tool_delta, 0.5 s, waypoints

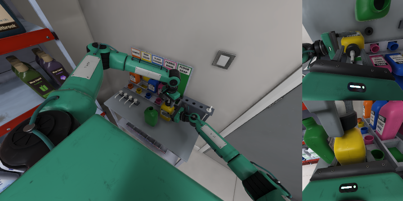R 112 645 448, -77 30 57, 59 0 81, 62. L 117 552 444, 0 100 0, -59 1 81, 53. Base. Camera 734, 0 76 64, 100 0 0

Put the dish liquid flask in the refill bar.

R500500500500500500495 L500500500500499377500 B500500500
